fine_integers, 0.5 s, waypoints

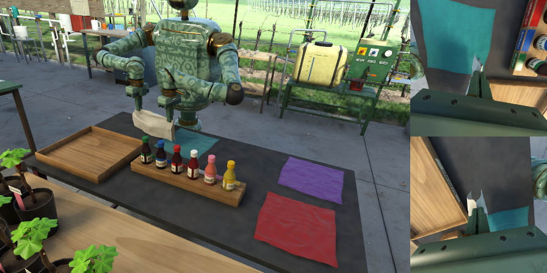R 364 -44 165, 0 1 -100, -100 -2 0, 2. L 362 157 163, -1 -1 -100, 100 1 -1, 2. Base. Camera 1191 870 666, -75 -46 -48, -55 83 5
36354,-4440,16497,-22453,21931,114,220,36166,15723,16289,22078,22347,-136,194,0,0,0

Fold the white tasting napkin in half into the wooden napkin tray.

36328,-4345,16515,-22457,21955,66,0,36133,15858,16284,22078,22329,-142,0,678,-2957,-108
